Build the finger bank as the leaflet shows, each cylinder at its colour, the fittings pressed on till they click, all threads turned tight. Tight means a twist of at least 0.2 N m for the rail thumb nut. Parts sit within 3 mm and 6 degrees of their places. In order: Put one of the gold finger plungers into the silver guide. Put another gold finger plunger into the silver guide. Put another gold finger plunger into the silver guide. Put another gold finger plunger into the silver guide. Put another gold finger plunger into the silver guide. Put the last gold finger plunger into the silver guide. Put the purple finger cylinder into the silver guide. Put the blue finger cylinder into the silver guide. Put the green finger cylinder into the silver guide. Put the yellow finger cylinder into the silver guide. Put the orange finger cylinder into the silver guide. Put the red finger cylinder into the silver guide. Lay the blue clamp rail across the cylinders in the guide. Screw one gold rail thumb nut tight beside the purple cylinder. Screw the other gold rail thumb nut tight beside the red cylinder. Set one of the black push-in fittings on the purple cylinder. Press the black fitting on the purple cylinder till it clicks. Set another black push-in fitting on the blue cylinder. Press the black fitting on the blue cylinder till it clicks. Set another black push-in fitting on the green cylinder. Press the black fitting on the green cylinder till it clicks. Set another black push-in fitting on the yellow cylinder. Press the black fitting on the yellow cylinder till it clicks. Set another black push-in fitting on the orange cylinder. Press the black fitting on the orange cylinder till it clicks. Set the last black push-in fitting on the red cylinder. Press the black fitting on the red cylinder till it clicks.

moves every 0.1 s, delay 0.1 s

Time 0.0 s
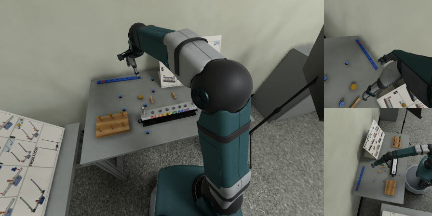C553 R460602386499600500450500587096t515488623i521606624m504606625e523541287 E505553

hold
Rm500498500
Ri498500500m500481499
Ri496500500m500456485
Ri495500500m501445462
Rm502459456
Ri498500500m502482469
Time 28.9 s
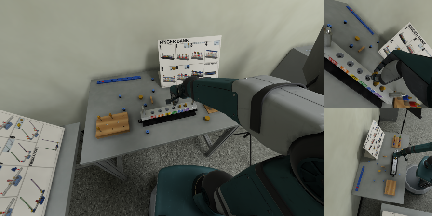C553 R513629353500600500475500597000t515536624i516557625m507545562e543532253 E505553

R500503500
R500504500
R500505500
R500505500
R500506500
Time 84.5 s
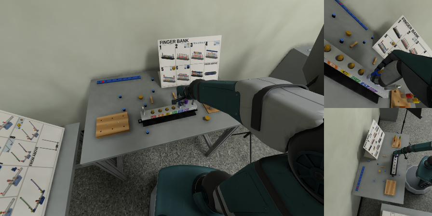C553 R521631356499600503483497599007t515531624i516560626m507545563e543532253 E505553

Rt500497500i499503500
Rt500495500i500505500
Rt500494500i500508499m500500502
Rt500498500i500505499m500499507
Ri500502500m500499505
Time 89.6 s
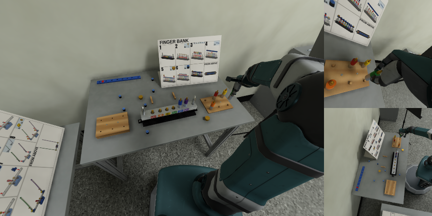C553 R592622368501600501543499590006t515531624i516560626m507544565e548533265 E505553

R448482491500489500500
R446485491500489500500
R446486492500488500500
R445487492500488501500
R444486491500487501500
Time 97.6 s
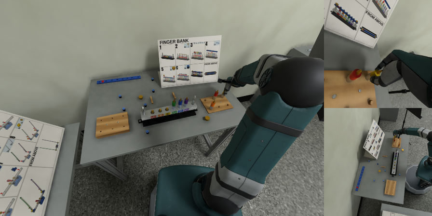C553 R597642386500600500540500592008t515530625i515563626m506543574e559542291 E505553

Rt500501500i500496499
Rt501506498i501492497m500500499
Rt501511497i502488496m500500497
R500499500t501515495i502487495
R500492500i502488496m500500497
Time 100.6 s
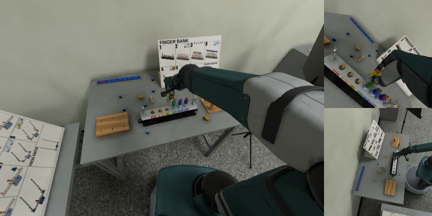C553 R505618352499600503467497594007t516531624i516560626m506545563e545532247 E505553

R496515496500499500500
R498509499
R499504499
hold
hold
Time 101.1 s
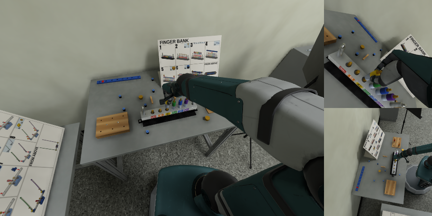C553 R504623351499600503466497594007t516530624i516560626m506545563e545532248 E505553

hold
R501501500
R502503500499501500500
R502504500t501514496
R501505500
R501505500
R500505500
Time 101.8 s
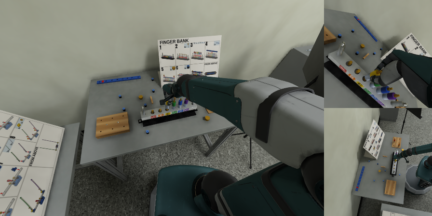C553 R505625351499600503467497594007t516531624i516560626m506545563e544532250 E505553

R499505500
R499505500
R500505501
R500505500
R500505500
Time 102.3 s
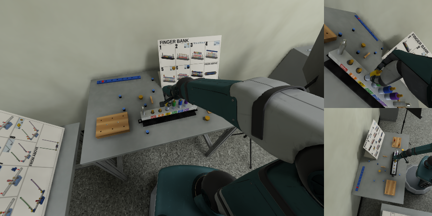C553 R505627351499600502467497594007t516531624i516560626m506545563e544532251 E505553

R500505500
R500505500
R500505500
R500504500
hold
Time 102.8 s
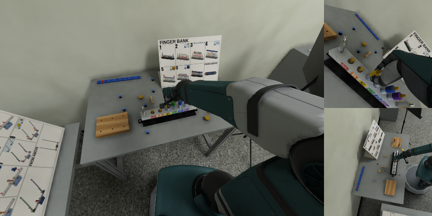C553 R504630351499600502467497594007t516531624i516560626m506545563e543532253 E505553

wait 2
Rt501507498i501493498
Rt500501500i500499500
Rt500498500i500502500
Rt500496500i500504500
R500501500t500494499i500508499m500500502
Rt500495500m500500504
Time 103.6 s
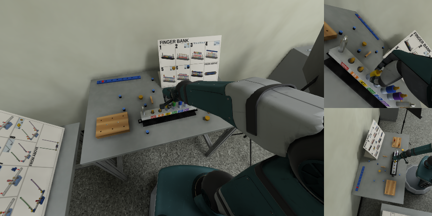C553 R504630351499600502467497594013t515526624i516564626m506545563e543532253 E505553

Rt500499500i500504500m500499504
Rm500498508
R500496500m500498505
R500489500501500500500m500499504
R501478500m500500502
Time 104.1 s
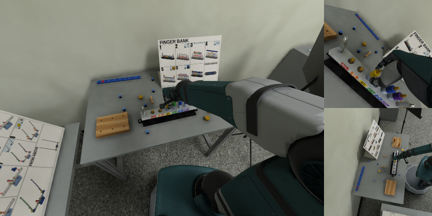C553 R504629351499600503467497594015t516525624i516569626m506542571e543532252 E505553

R503466500m500500502
R514465503500504500500m500501502
R533477506499510500500
R547490508499513500500
R553499509499514499500
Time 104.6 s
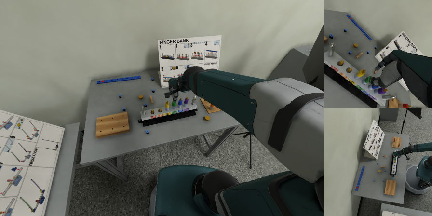C553 R516616353499600503478497598015t516525624i516569626m506543574e545532243 E505553

R555504509499515499500
R556507510499515499500
R557509509499515499500
R557510509500515499500
R557511509500515499500
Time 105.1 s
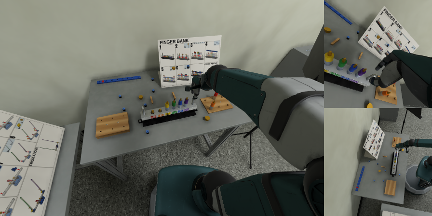C553 R543619357499600501505499600016t516525624i516569626m506543574e542532246 E505553

R557513509499514499500
R556517508499513499500
R554521507500512499500
R544529506500510499500
R527538503500506499500
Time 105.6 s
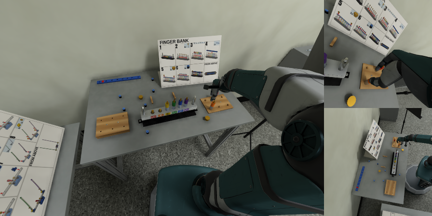C553 R568629362499600500527500596015t516525624i516569626m506543574e544532259 E505553

R513539500
R506531499
R503520499
hold
hold
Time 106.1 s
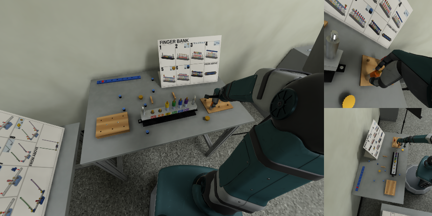C553 R572642362500600500529500596015t516525624i516569626m506543574e547533268 E505553

hold
Rt500505500i500494500
hold
Rt500505500i500494500
Rt499504500i500494500
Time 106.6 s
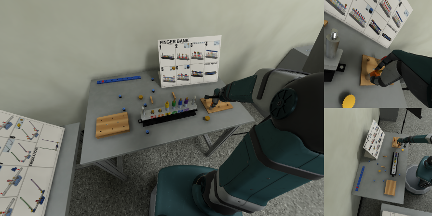C553 R572642362500600500529500596009t516530624i516563626m506543574e547533268 E505553

Rt500501500i500498500
Rt500504499i501494498
Rt501509497i502490496m500500497
Rt501513496i502487495
Rt501513496m500500497
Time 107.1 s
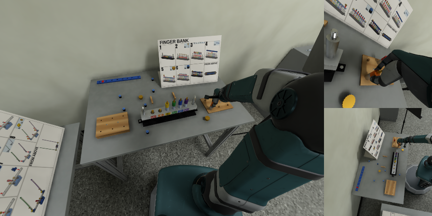C553 R572642362500600500529500596006t515530624i516560625m507544572e547533268 E505553

Rt501514496m500500497
R500495501m500500497
R500487501t502513496m500500497
R499477500
R498467500m500500497
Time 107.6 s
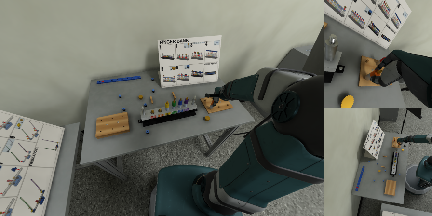C553 R572637362500600500529500596006t515531624i516560625m507544568e546533265 E505553

R492460503500498500500
R481456507500495500500
R469460510500492500500m500500497
R458469512500489500500
R450479512500487500500
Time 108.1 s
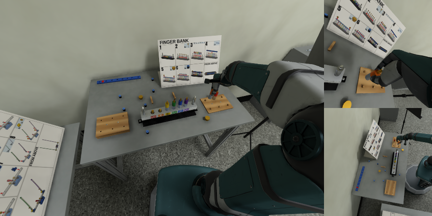C553 R560617366501600501518499598006t515531624i516561625m507544564e543532256 E505553

R445486510501487500500m500501499
R443490505501487501500
R441491500501486501500
R440491494500486501500
R441491489500486501500
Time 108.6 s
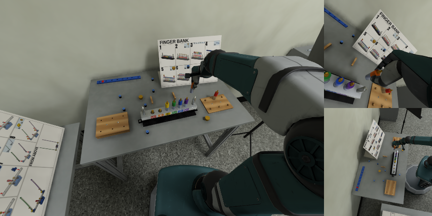C553 R532611367500600502493498600006t515531624i516561625m507545563e543532254 E505553

R443491484501486501500
R444491479501486501500
R446494475500486501500
R448500471500486501500
R455512471500487501500
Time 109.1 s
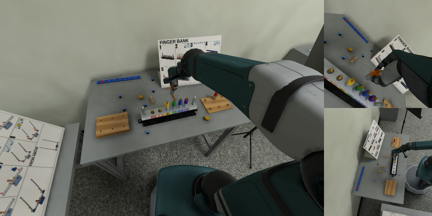C553 R505607356500600503468497595006t515531624i516561625m507545563e545532248 E505553

R463527474500489501500
R474534481500493501500
R486530489500496501500
R494521495
R497514498
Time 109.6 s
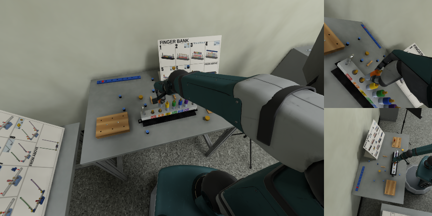C553 R495621348499600503458497590006t515531624i516561625m507545563e545532250 E505553

R498508499t503513496
hold
hold
R500500500
hold
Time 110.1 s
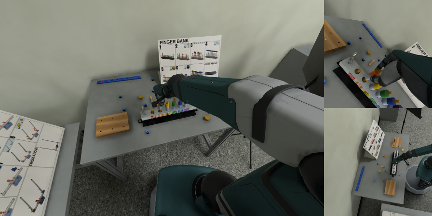C553 R494623348499600503458497590006t516531624i516561625m507545563e544532250 E505553

R501501500
R502503500
R502504500500501500500
R502505499
R501505499
R500505500
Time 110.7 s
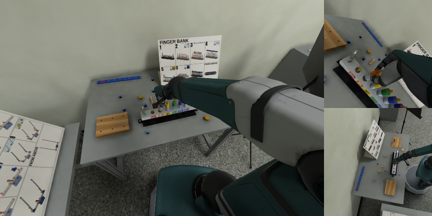C553 R495625348498600503458497591006t516531624i516561625m507545563e544532251 E505553

R499505501
R499506500
R500506499
R500505500500500500500
R500505500
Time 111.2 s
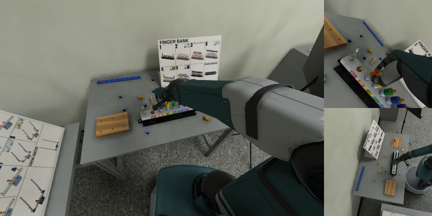C553 R495628348498600503458497591006t516531624i516561625m507545563e543532253 E505553

R500505500
R500505500
R500505500
R500504500
hold
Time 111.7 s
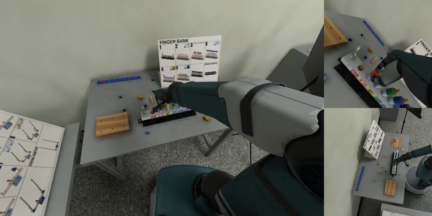C553 R495630348498600503458497591006t516531624i516561625m507545563e543532254 E505553

hold
Rt501506498i501494498
Rt500499500i500499500
Rt500498500i500502500
Rt500496500i500504500
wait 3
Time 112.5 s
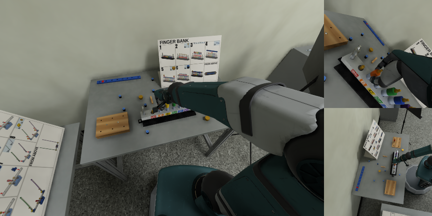C553 R495631348498600503458497591013t516527624i516565625m507545563e543532254 E505553

Ri500502500m500499504
R500496500m500499506
R500489500m499500507
R502478501t499499500i499501500m499500506
R504466501500501500500m500500502
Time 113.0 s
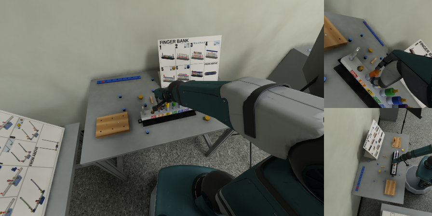C553 R495626348498600503458497591014t516527624i516567625m506544570e544532252 E505553

R516466502499504500500m500500502
R535477505499509500500m500500502
R549489509499513500500
R555497511499515499500m500500502
R556501513500515499500m500500502
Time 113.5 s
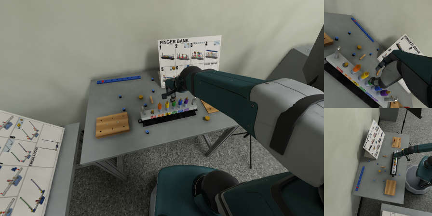C553 R513615351499600502475498597014t515526624i515568625m506543573e546533243 E505553

R556504515500516499500
R557505517500516499500
R557506518499515499500
R556507520499514499500
R555508521500513499500
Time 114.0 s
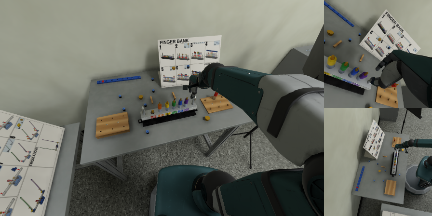C553 R540618360499600501502499600014t515526624i515568625m506543574e543532249 E505553

R555508523500513499500
R554509524500512499500
R553511525500511499500
R552512526500510499500
R550514527500509499500
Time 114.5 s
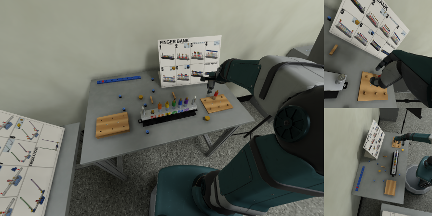C553 R566622373500600500523500597014t515526624i515568625m506543574e545533266 E505553

R548518528500508500500
R539526523500506500500
R525537514501504499500
R512539506
R505531501
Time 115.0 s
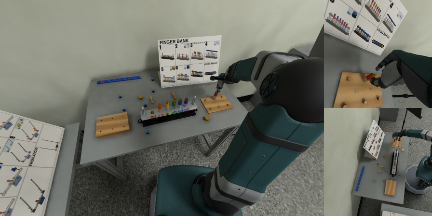C553 R581637383500600500532500595014t515526624i515568625m506543574e552538283 E505553

R502520500500500500500
R501509500
hold
hold
Rt500503500i500496500
hold
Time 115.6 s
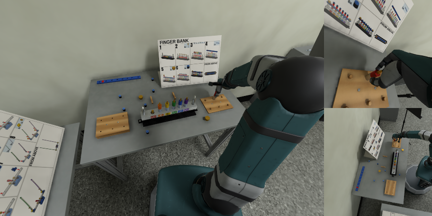C553 R582642383500600500532500595014t515526624i515567625m506543574e553539286 E505553

Rt500503500i500496500
Rt500503500i500495500
hold
Rt500503500i501495500
Rt500501500i500497499
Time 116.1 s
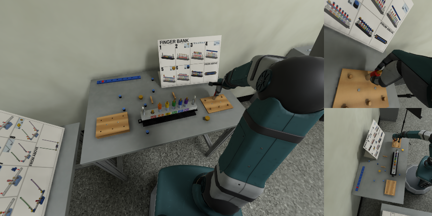C553 R582642383500600500532500595008t515530624i515562626m506543574e553539286 E505553

Rt501506498i501493497m500500498
Rt501511497i502489496m500500497
Rt501513496m500500497
Rm500500497
Ri501489497m500500497
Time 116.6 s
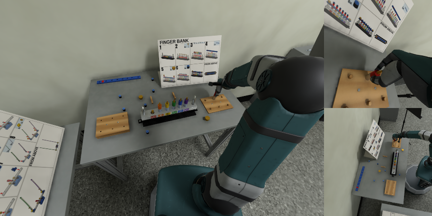C553 R582642383500600500532500595006t515531624i516560625m506544571e553539286 E505553

R500499500t502511497m500500497
R500492500m500500497
R499483500
R496474501500499500500m500500497
R489469503500498500500
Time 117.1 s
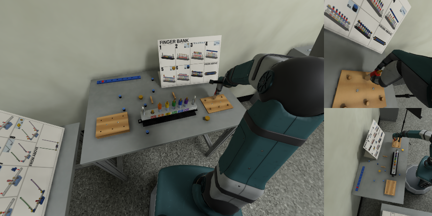C553 R581636383500600500531500595006t515531624i516560625m506544567e552537283 E505553

R474471506500494500500m500500497
R459476509500491500500
R450483510501489500500
R447488508501489500500m500501498
R445490504500489500500
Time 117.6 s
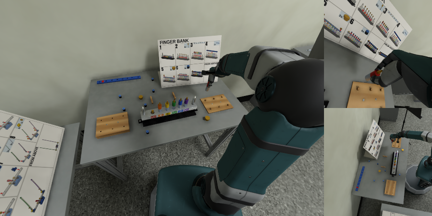C553 R561625387501600501516499599006t515531624i516560625m507544563e547535278 E505553

R444490501500489500500
R443491498501489500500
R443491494501488501500
R444490489500488501500
R445490485500489501500
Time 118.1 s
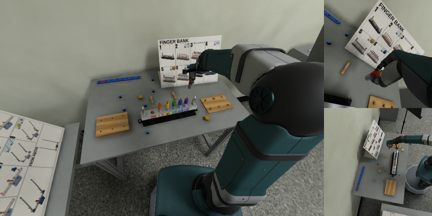C553 R533620385501600501495499600007t515531624i516560625m507545562e542534273 E505553

R447491481500489501500
R448491476500488501500
R450490472500488501500
R452491468500488501500
R455491465500488501500
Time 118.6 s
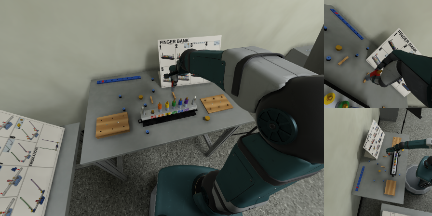C553 R508614372500600502474498597007t515531624i516560625m507545562e540532264 E505553

R457492463500488501500
R459494460500488501500
R462498458500488501500
R467508459500489501500
R473519464499491501500
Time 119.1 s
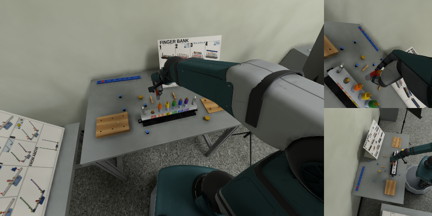C553 R489613352499600504454496589007t515531624i516560625m507545562e544532252 E505553

R482523476499494501500
R490520488
R495515495
R498510498
R499505499
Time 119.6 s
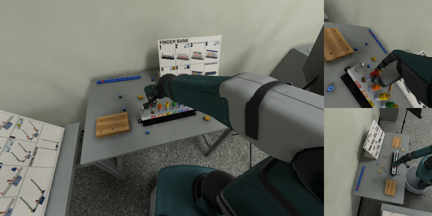C553 R484622345498600503450497586007t515531624i516560625m507545562e543532253 E505553

hold
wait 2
R500500501
R501502502
R501504502
R501505500
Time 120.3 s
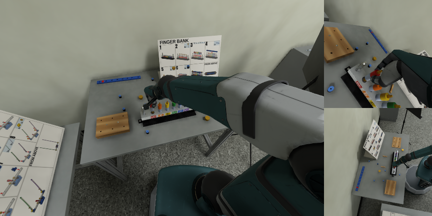C553 R484623346498600503450497586007t515531624i516560625m507545562e543532254 E505553

R501506500
R500505499t503511497
R499505499500499500500
R500505499
R500505500
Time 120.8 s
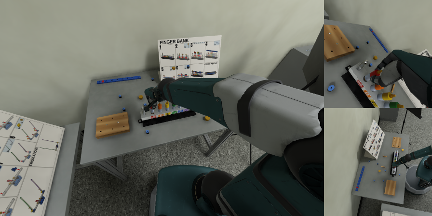C553 R484626346498600503449497586007t516531624i516560625m507545562e542532255 E505553

R500505500
R500505500
R500505500
R500505500
R500506500
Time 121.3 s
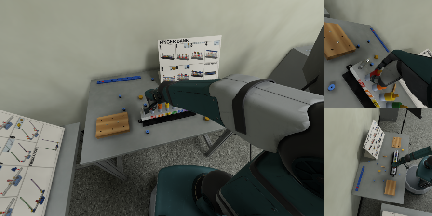C553 R484629346498600503449497586007t516531624i516560625m507545562e541532256 E505553

R500507500
R500499500500500500500
hold
hold
Rt500511497
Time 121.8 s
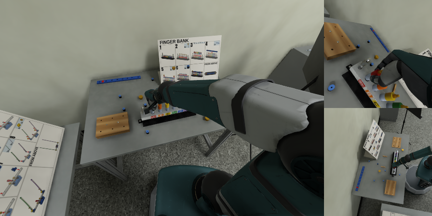C553 R484629346498600503449496586007t517531624i516560625m507545562e541532256 E505553

hold
hold
R500495500
R500492500
R501494499
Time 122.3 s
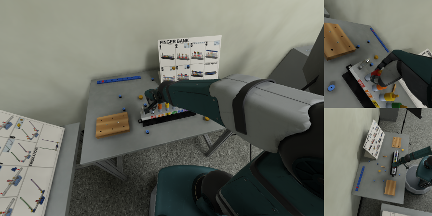C553 R484627346498600503449497586007t517531624i516560625m507545562e542532255 E505553

hold
hold
Rt499511497
hold
R500502501
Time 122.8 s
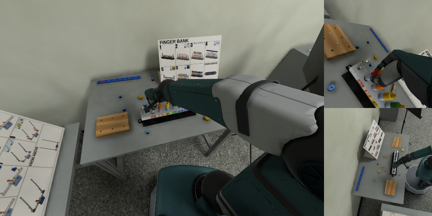C553 R484627346498600503449497586007t516531624i516560625m507545562e542532255 E505553

R500504501
R500505501
R500505500
R501505500
R500505500
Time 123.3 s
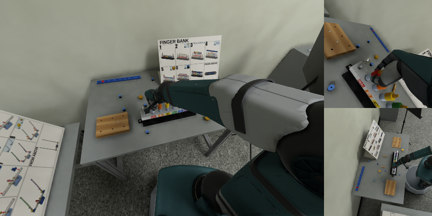C553 R484629346498600503449497586007t515531624i516560625m507545562e541532256 E505553

R500505500
R500500500
hold
hold
hold
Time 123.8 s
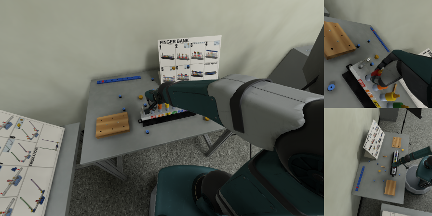C553 R484630346498600503449497586007t515531624i516560625m507545562e541532257 E505553

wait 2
R500499500
R501496500
R501493500
hold
R500498500
